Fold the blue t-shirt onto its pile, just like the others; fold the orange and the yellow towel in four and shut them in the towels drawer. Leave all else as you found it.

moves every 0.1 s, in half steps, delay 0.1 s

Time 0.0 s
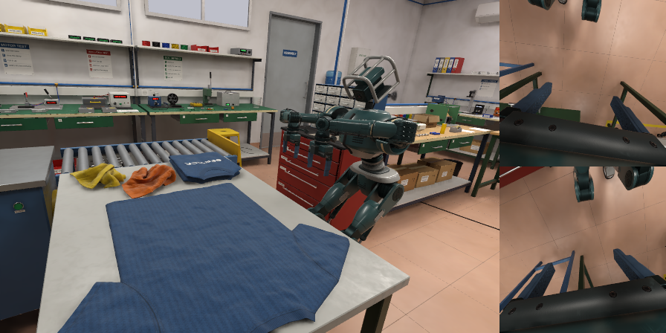C519 R564609636499600499541500409110e563565710 L582601543500600500542500409110e645543504

hold
R500496500 L500496500
R500484500e500484500 L500484500e500484500
R500468500e500466500 L500466500e500466500
R500454500e500456500 L500454500e500456500
R500446500e500454498 L500446500e500454500
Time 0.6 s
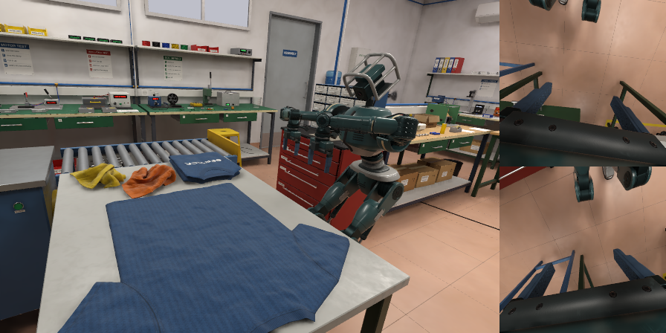C519 R564604636499600499541500409110e563562710 L582596543500600500542500409110e645540504

R500448500e500454498 L500448500e500454500
R500454500e500454500 L500454500e500454500
R500456500e500454500 L500456500e500454500
R500456500e500454500 L500456500e500454500
R500456500e500454500 L500456500e500454500
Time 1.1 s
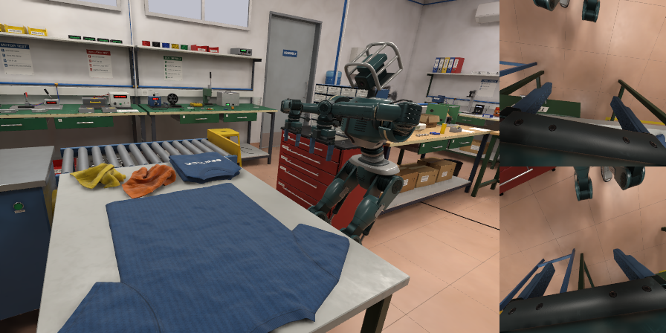C519 R564592636499600499541500409110e563549710 L582584543500600500542500409110e645527504

R500464500e500458502 L500464500e500458500
R500478500e500470502 L500478500e500470500
R500492500 Le498488500
hold
hold
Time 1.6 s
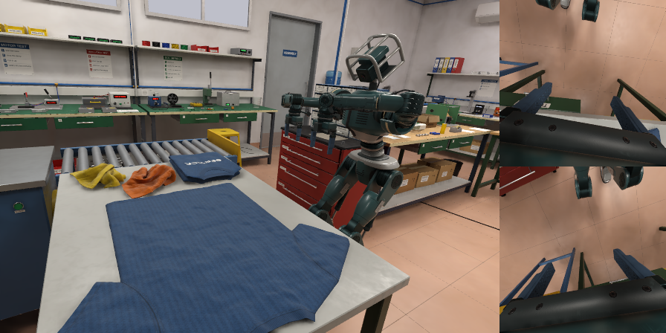C519 R564585636499600499541500409110e563540710 L582576543500600500542500409110e645518504

hold
hold
B501501500
B504504501
B508509502
B514514504
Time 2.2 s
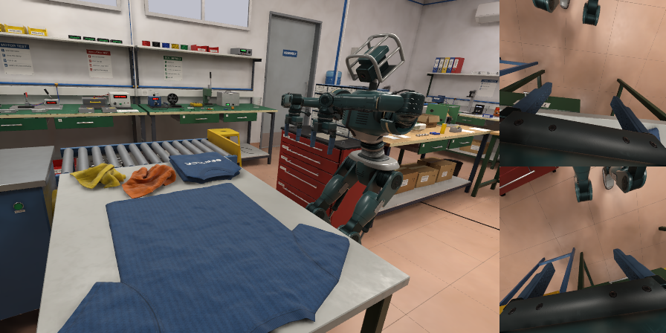C519 R563585634499600499541500409110e563540710 L581576542500600500542500409110e645519503

B519519505
B524523506
B527527507
B530531508
B533534509
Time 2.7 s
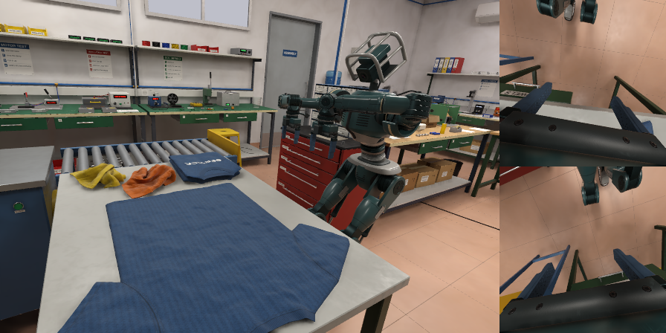C519 R558585619499600499543500410110e556540693 L578576527500600500544500410110e642519488

B535536510
B536537510
B536537510
B536537509
B536536509
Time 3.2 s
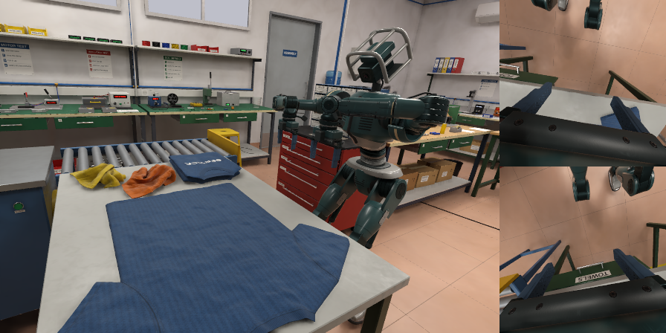C519 R549585586499600499546500411110e545540664 L572576495500600500547500412110e638519462

B534534509
B531532509
B528529508
B524525506
B520520505
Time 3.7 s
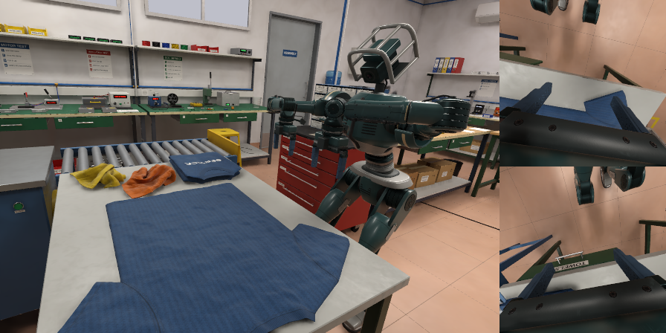C519 R542584561500600499549500413110e535540636 L569576471500600500550500413110e635519437

B515515504
B511510503
B505505501
hold
hold
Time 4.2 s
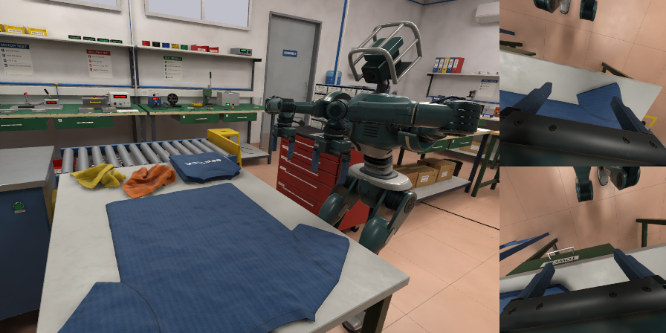C519 R540585550500600500550500413110e532540624 L567576460500600500551500414110e634519427

hold
hold
hold
hold
R490504495500508500500 L500504494500492500500
R479508489500516500493 L501510488500484500493
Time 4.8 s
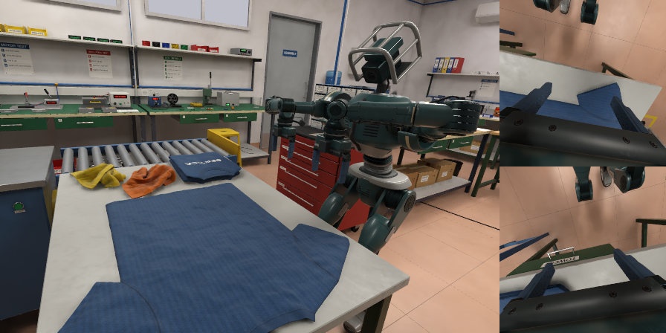C519 R540584550499600499550500413110e532540625 L567576460500600500551500414110e634519427

R467512482500524500500 L503518482500476500500
R459516480500530500493 L503522476500468500491
R455518477500534500500 L503522474500466500500
R453516475500536502495 L501522474500466500495
R455516475500534502500 L501522476500466500500
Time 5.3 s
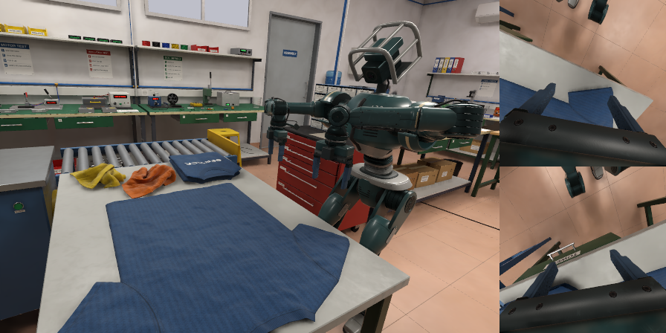C519 R532587547500600499532500405098e531542621 L568580456500600500567500426098e636521426

R455516475500534500495 L503524476500464500495
R455516475500534500500 L503522474500464500500
R453516477500534502495 L503522474500466500495
R453518477500534502500 L503522474500466500500
R455516475500534500495 L501522474500466500495e510502497
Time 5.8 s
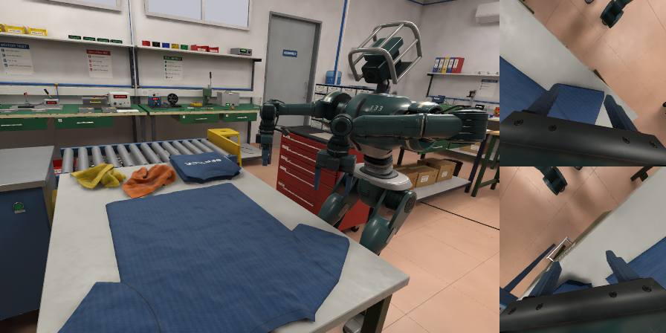C519 R518592539500600500496500400083e529544614 L568587449500600500589500454083e639524425

R455516475500536500500 L501522474500466500500
R455516475500536502495 L501522476500466500495
R455518477500534502500 L503524476500464500500
R453516477500534502495 L503522474500466502495
R453516477500534500500 L503522474498466500500
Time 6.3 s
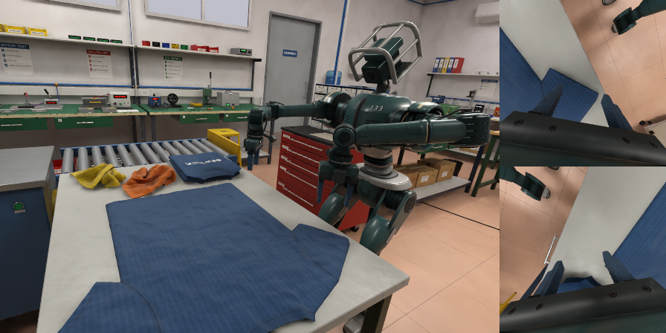C519 R506597533500600500464500407073e527546605 L569593442500600501599500486073e640526424

R455516475500534500495 L503522474500466500495
R455516475500534502500 L501524476500466500500
R455516475500534502495 L503524474500466500495
R453516477500534502500 L503522474500466500500
R453516477500534502495 L503522474500464500495
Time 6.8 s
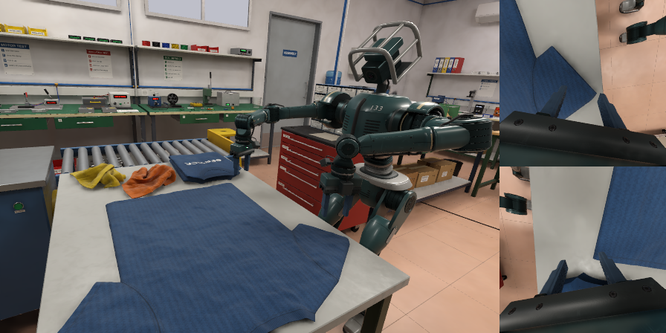C519 R494601526500600500436500423058e527547594 L570599435500600500598500518058e642529423

R453516475500534502500 L503522476500464500500
R455514475500534502500 L503522476500466500500
R463512480500528502500 L501518480500474500500e500500500
R475508487500518502500 L501512486498482500500
R486504495498510500500 L500506494498490502500
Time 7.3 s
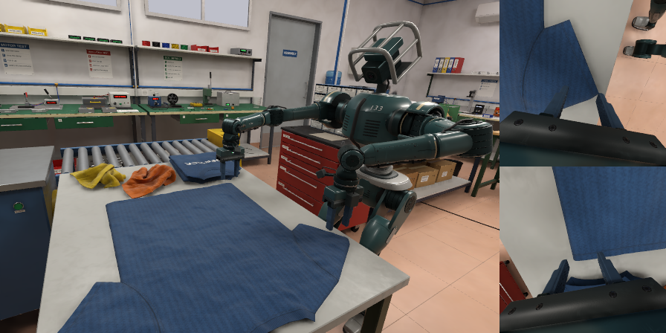C519 R483605521500600500417500444053e529548578 L571605429500600500589500545053e643531423

R496502500500504500497 L500502498500496500497
R500500500 L500500500500500500497
hold
hold
R500500500
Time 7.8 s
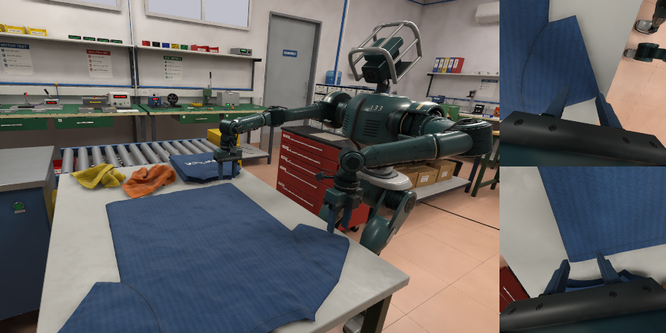C519 R480606520500600500414500450050e530547576 L571606428500600500586500551050e643531423

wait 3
R500508500 L500506500
R502516500 L500514500
R502526502498498500500 L500526500
R502530502 L500532500502500500500
R502528502 L500528500
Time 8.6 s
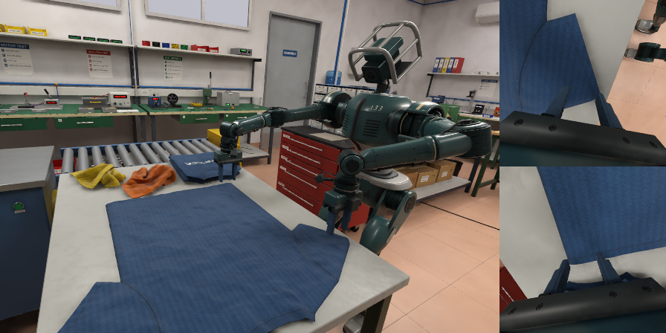C519 R481609520500600500414500449050e530549576 L571609428500600500586500551050e642532423

R502520502 L502518500
R502510502 L502510500
hold
R500500500
hold
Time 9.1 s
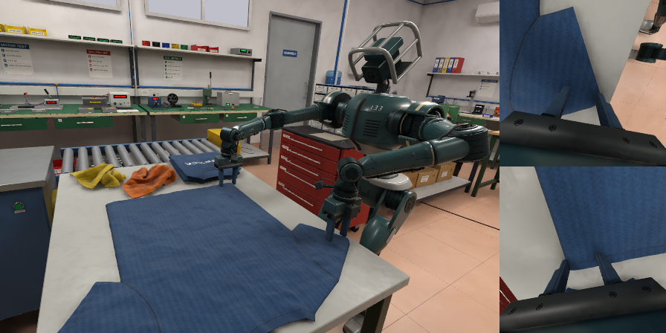C519 R481613520500600499414500449050e530551577 L571613428500600500586500551050e642534423

hold
R500502500 L500502500
R500506500 L500506500
R500508500 L500508500
R500508500 L500506500
R500508500 L500506500
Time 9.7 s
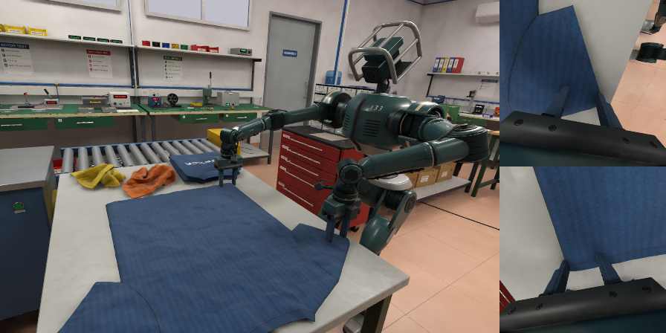C519 R481614520500600499414500449050e531552576 L571614428500600500586500551050e641534423

R500508500 L500508500
R500508500 L500508500
L500506500
R500510500 L498506500
L498508500
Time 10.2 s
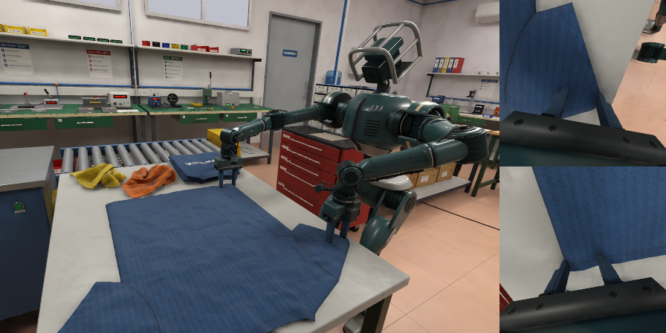C519 R481615520500600499414499449050e531552576 L571616428500600500586500551050e641535423

R502508500 L498508500
L500508500
L500508500
hold
R500510500
hold
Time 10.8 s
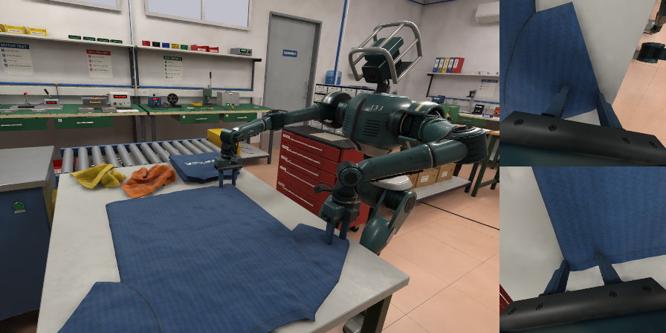C519 R481615520499600499414499449050e531552576 L571616428500600500586500551050e641535423

hold
R502510500500500498496 L500508500500500500496
hold
hold
L500506500
R502508500
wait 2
R502510500
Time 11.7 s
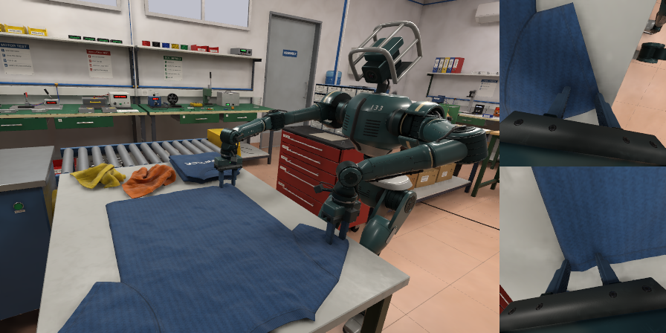C519 R481615520499600499414499449046e531552576 L571616428500600500586500551046e641535423

hold
L500508500
hold
hold
L500506500
hold
R502508500 L500508500
hold
hold
R502510500 L500506500
hold
hold
hold
L500508500
hold
hold
R502508500
L500506500
R502510500
hold
L500508500
hold
hold
hold
L500506500
hold
hold
R502508500 L500508500
hold
hold
R502510500 L500506500
hold
hold
L500508500
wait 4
L500506500
hold
hold
R502508500 L500508500
R502508500502500498494 L500508500500500500494
hold
R502510500
L500506500
R502510502500500498495 L500506500500500498495
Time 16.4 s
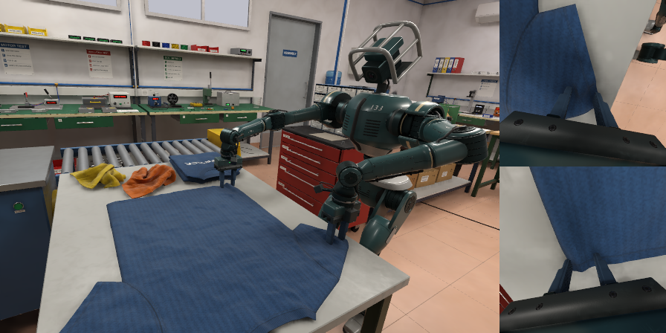C519 R481615520499600499414499449040e531552576 L571616428500600501586500551040e641535423

hold
L500508500
hold
R502510502502500498495 L500506500500500500495
hold
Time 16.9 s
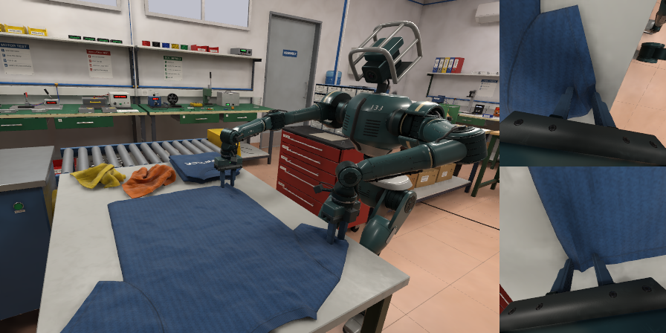C519 R481615520499600499414499449035e531552576 L571616428500600501586499551035e640536423

L500508500
hold
R500510502500500500495 L500508500500500500495
hold
R502508502
R502510502502500498500 L502506500
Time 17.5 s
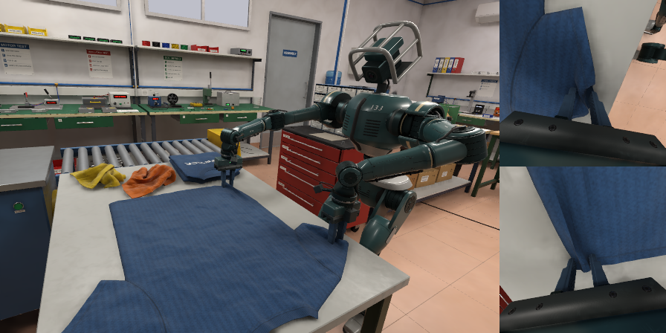C519 R481615520499600499414498449026e531552576 L571616428500600500586500551026e641536423

hold
L500508500
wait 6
L502506500
hold
hold
L500508500
hold
hold
hold
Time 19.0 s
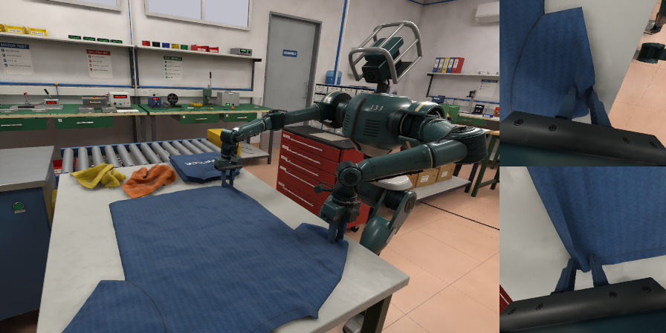C519 R481615520499600499414499449026e531552576 L571616428500600500586500551025e641536423

L500506500
hold
hold
hold
L500508500
hold
hold
L502506500
hold
hold
L500508500
hold
hold
hold
L500506500
hold
hold
hold
L500508500
hold
hold
L500506500
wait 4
L500508500
hold
hold
L500506500
hold
R500510502500500498494 L500506500500500500494
hold
hold
L502508500
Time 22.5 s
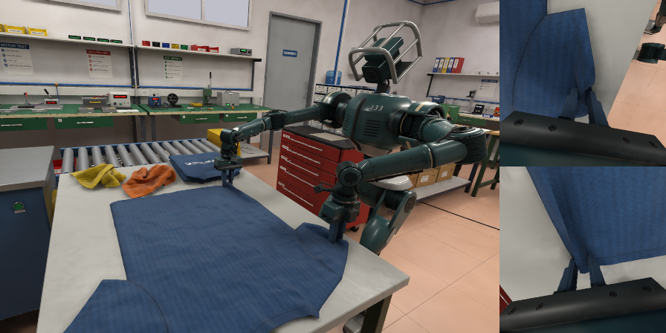C519 R481615520499600499414499449020e531552576 L571616428500600500586500551020e641536423

R502510502502500498495 L502508500500500500495
hold
L500506498
hold
R502508500500500498495 L500508500500500498495
hold
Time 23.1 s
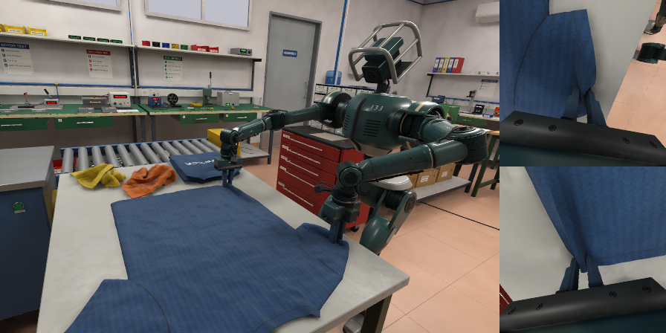C519 R481615520499600499414499449015e531552576 L571616428500600500586500551015e641536423

R502510500 L500506500
R502510500502500500500
R502510500502500500497 L500508500500500500497
R502510502500500498497
R502510502500500498497
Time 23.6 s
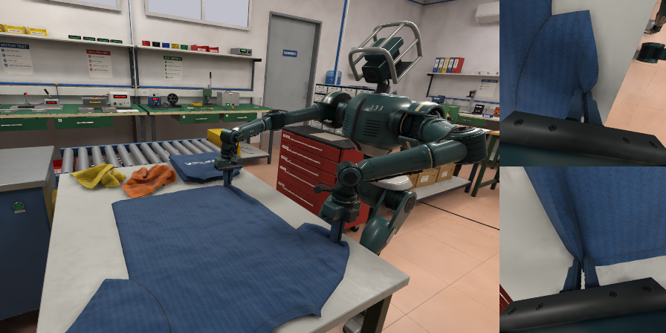C519 R481615520499600499414499449007e531552576 L571616428500600500586500551005e641536423

hold
R500510500 L502506500500500500495
hold
L500508500
R500510500500500500490
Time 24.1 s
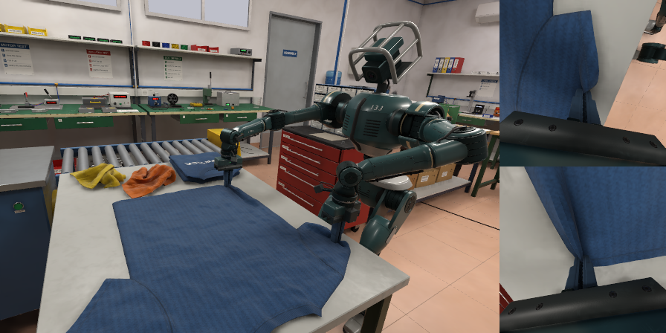C519 R481615520500600499414499449004e531552576 L571616428500600500586500551003e641536423

hold
hold
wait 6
R504498502502500498500 L504496502
R508488506 L508484504500502498500
R514478509 L514472507
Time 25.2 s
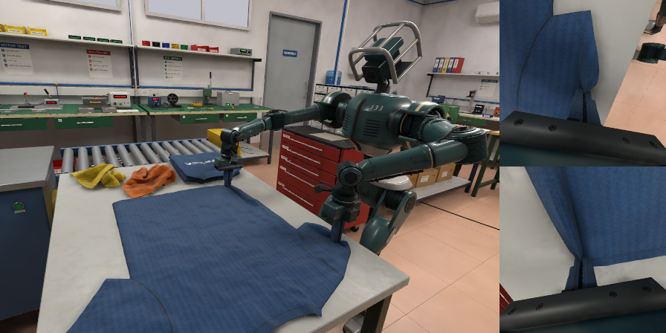C519 R481615520500600500414499449003e531552576 L571616428500600500586500551003e641535423

R521474513500500498500 L521468511
R525480513 L525478515
R527488516 L527486516
R529492518 L529492516
R531492518 L531492518
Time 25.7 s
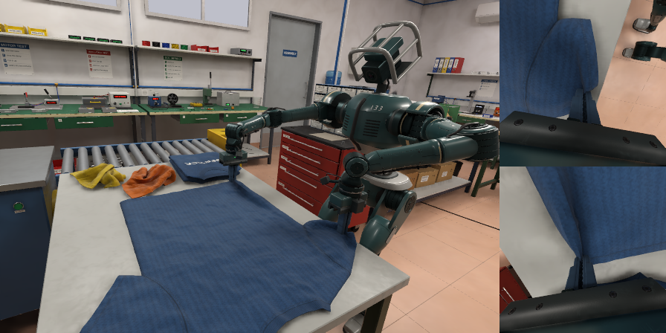C519 R487610523500600500414500449003e528550586 L577610431500600500586500550003e647533421

R533494520 L533494520
R535494522 L535494520
R537496522 L537494522
R539496522 L539494524
R543496524 L543496524
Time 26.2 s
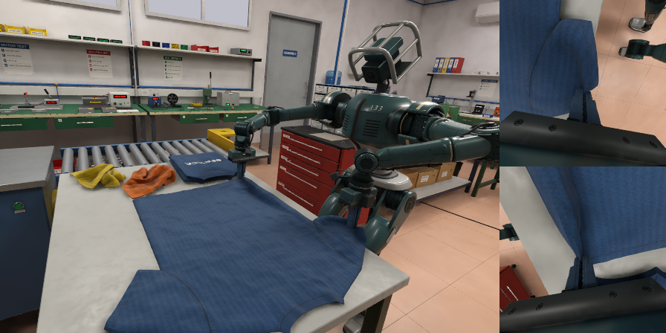C519 R496608529500600500414500449003e528550597 L586608436500600500586500550003e656532420

R545496527 L545496525
R547496527 L547496527
R546498529 L548498529
R550498529 L550498529e542496502
R552498531 L554498531
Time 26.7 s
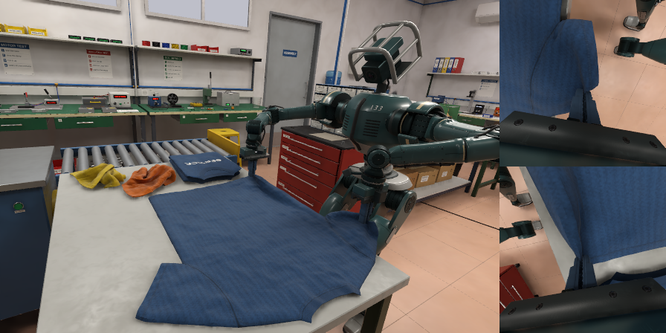C519 R506607535500600500414500449003e529551608 L596607442500600500586500550003e666533420

R556498533 L556498533
R556498533 L556500533
R547498527 L547500527
R533500520 L535500520
R517502511 L519502511
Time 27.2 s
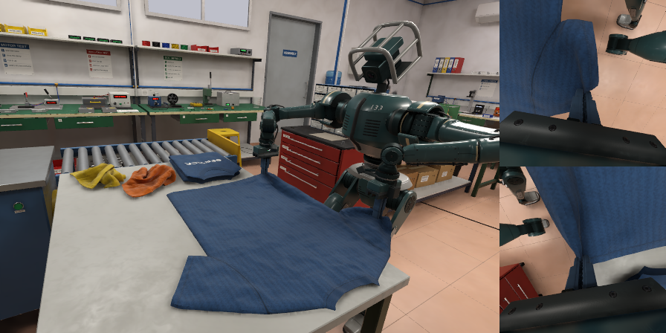C519 R522606544500600500414500449003e531551618 L612606451500600500586500550003e678534422

hold
R500500500 L500500500
R500500500500500498500
hold
hold
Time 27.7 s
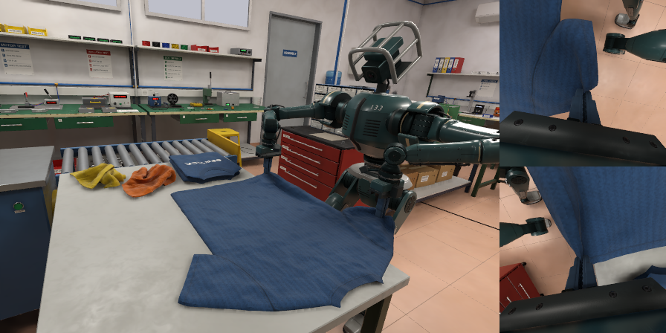C519 R524606545501600500414501449003e531551620 L614606453501600500586500550003e680534422

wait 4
L500498500
R500498500502500498500 L496488498500500498500
R498498498502500496500 L490474495
R494498496504500494500 L484460491502500496500
R492496496504500492500 L479452487504500494500
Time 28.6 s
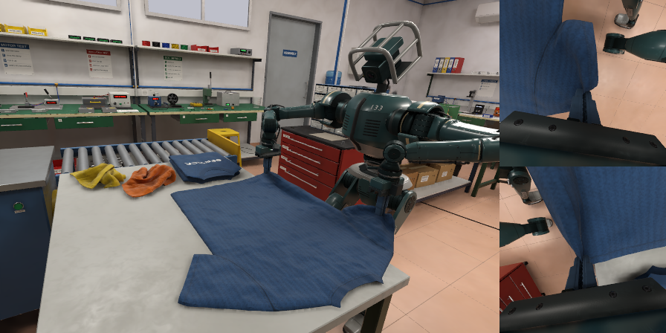C519 R524606545502600501414503449003e531551619 L613604452501600500586499550003e679534422

R492496496504500492500 L473450484504500494500
R492496496504500492500 L471452482502500494500
R492496496504500492500 L471456482502500494500
R490496495506500492500 L469460482502500496500e470476498
R490496493506500492500 L465464480502500496500
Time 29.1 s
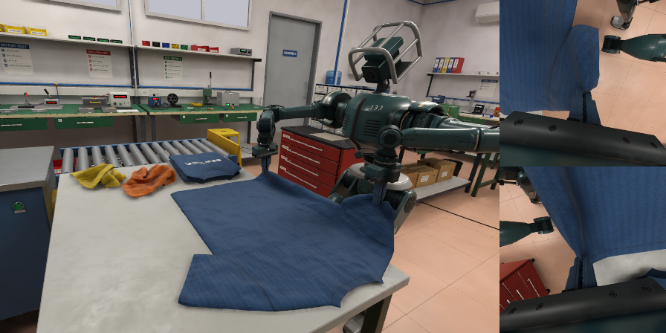C519 R522605544509599505414511450003e530550615 L606591448506600503586493550003e673529421

R490498493504500492500 L463468478502500494500
R488498493505500490500 L461470476504500492500
R488496493507500490500 L457470476504500494500
R488496493507500490500 L453472473504500494500
R488498493504500492500 L452476471502500494500
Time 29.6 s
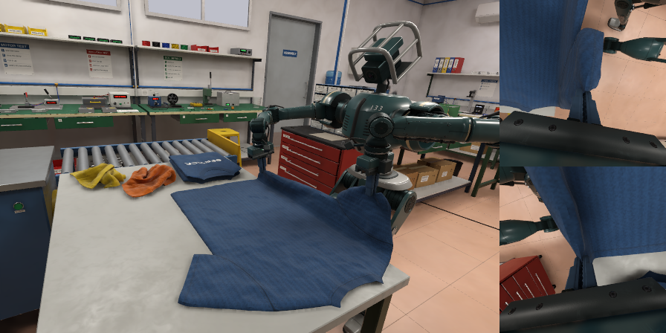C519 R519604542517598510415520451003e529550609 L596582442511599507586487550003e662524421

R486498493504500492500 L450480471502500494500
R486498491507500490500 L452484471502500494500
R486498493507500490500 L454490471502500492500e445488511
R486500493507500490500 L452496471504500492500e443490513
R486502493507500488500 L452500471504500492500
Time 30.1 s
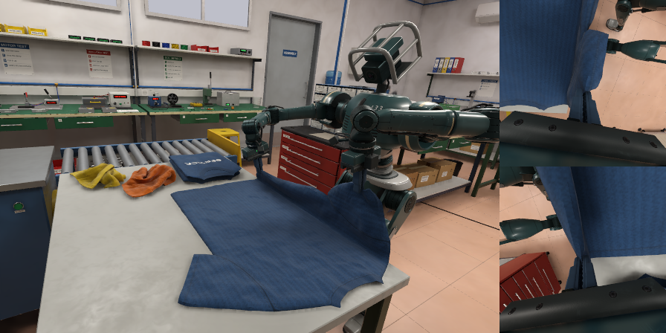C519 R515604540525596515418530452003e528550602 L583577435517598510584480550003e648521423

R486502491507500488500 L452504471504500492500
R486502491509500488500 L452508471504500492500
R486502491509500488500e500492458 L454512471504500492500
R486504491509500486500e503488456 L452516471502500492500
R484504493507500488500e503492456 L454518471502500492500
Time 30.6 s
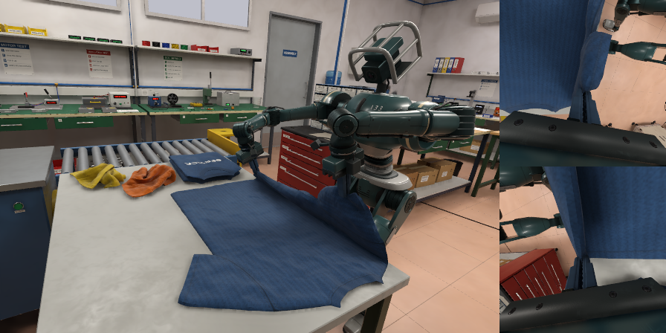C519 R512604538536591521422542454003e528550592 L570578427525596515583471548003e631522428

R488504495505500490500e504496466 L461518478502500494500
R492502496504500494500e503492474 L473514484502500496500
L486508491
hold
R500500502500500498500
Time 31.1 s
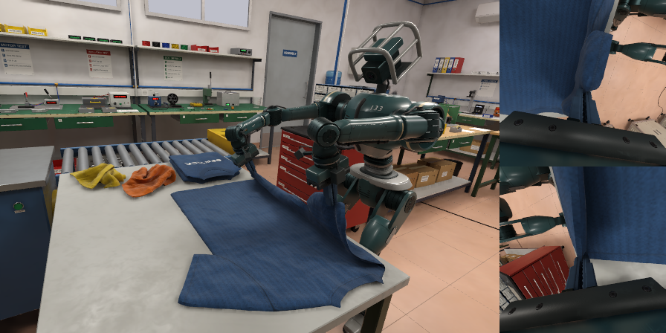C519 R509605536542587525425549456003e528548584 L561582422529594517581466548003e616527436

hold
hold
hold
hold
hold
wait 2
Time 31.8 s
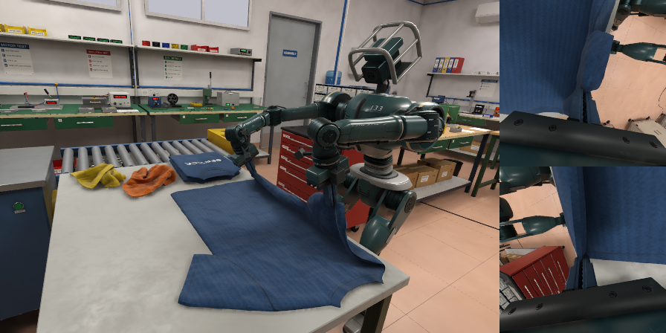C519 R509605537543587525425550456003e528548584 L561582422529594517581466548003e616527436

hold
R502500502 L502500500 B501500500
R506500504 L506500502 B503500500
R508502506 L508500506 B505500500
R510502507 L510500509 B506501500
R512500507 L512500509 B507501500
R514498509 L514500509 B508501500
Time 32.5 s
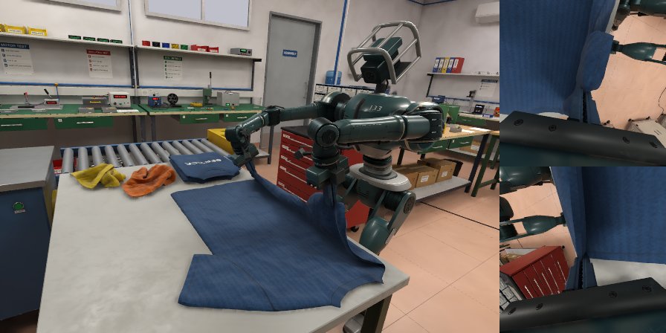C519 R509605537543587525425550456003e527548585 L561582422529594517581466548003e617526433

R515500513 L515500511 B510501500
R517500513 L517498513 B511501500
R519500513 L519498515 B512501500
R521500515 L521500515 B513502500
R521500517 L521500517502500498500 B514502500
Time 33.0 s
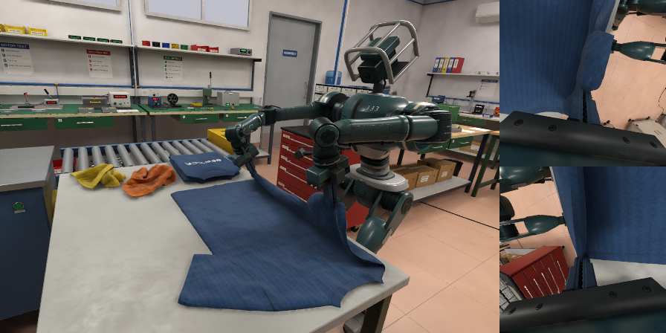C519 R509605537543587525425550456003e522549588 L561582422529594517581466548003e619525426

R523500517 L523500517 B514502500
R525500517 L525500517 B515501500
R525500519 L525500519 B515501500
R525500519 L525500519 B516502500
R527500522 L527500520e529488492 B517502500
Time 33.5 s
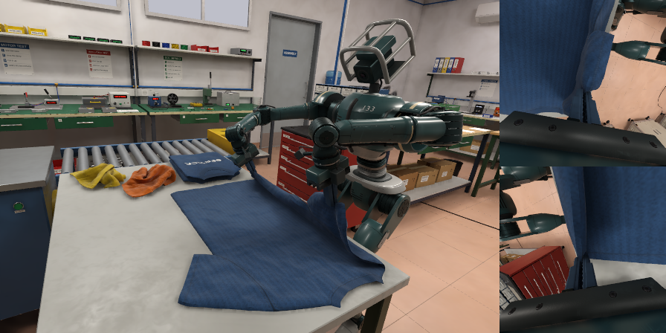C519 R509605537543587525425549456003e515549591 L561582422530594517581466547003e619525418

R527498520 L529500520e529490492 B517502500
R527500520 L527500522 B517502500
R527500520 L527500522 B517502500
R527500522 L527500520 B517502500
R527500520 L527500520 B516502500
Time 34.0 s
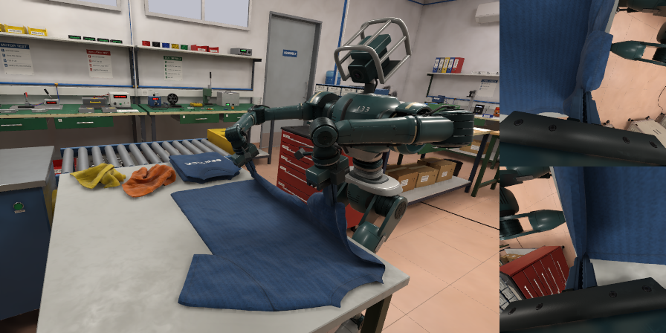C519 R509605537543587525425550456003e509549594 L561582422530594517581466547003e619523410

R527498520 L525498519 B516502500
R525498519 L525498517 B516502500
R523500519 L525500517 B515501500
R523500517 L523500517 B514501500
R523500517 L523500517 B514501500
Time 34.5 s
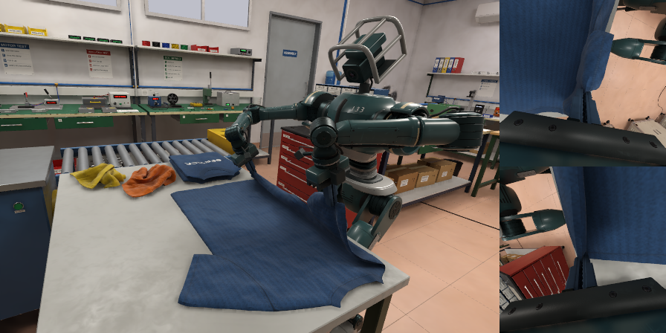C519 R509605537543587526425550456003e503549595 L561582422530594517581466547003e619523403

R521500515 L521500515 B513502500
R519500513500500498500 L519500513 B512502500
R517500513 L517500513 B511501500
R515500511 L515500513 B510501500
R513500511 L513500511 B508501500
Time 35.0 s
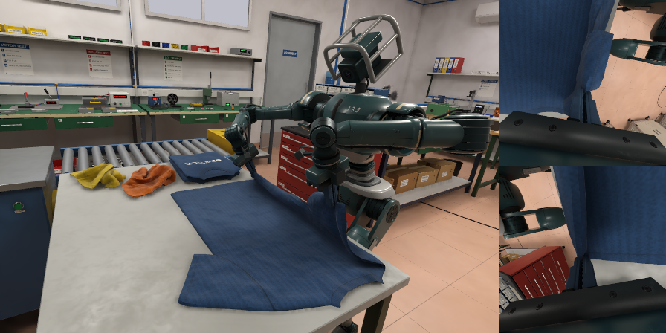C519 R509605536543587525425550456003e499549596 L561582422530594517581466547003e618524398

R512498509 L512500509 B507501500
R510498507 L510498507 B506501500
R506500506 L506498506 B505500500
R506502504 L506500504
B502500500
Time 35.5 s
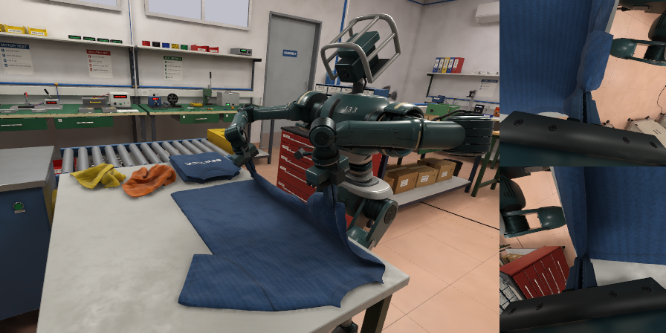C519 R509605536543587525425550456003e497549596 L561582422530594517581466547003e617524396

R502500502
L502500500
R502500502 L504500502 B501500500
R506498504 L506500504 B503500500
R508500504 L506500504 B504501500
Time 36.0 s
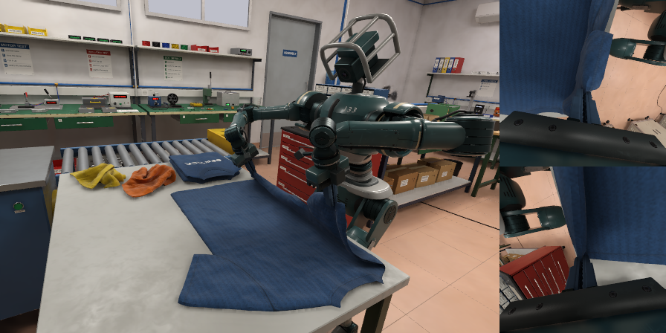C519 R509605537543587525425550456003e497549596 L561582422530594517581466547003e617524395

R508500504 L506500504 B505501500
R510500507 L510500507 B506501500
R510500509 L512500509 B507501500
R512500509 L512500509500500500500 B507501500
R513500511 L514500509 B508501500
